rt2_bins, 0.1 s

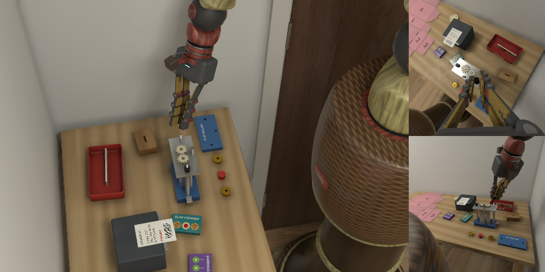R 478 -226 196, 32 27 -91, 45 -89 -10, 12. Camera 749 713 1359, -21 -59 -78, -95 32 0

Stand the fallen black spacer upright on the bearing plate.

0 129 129 128 119 140 131 239
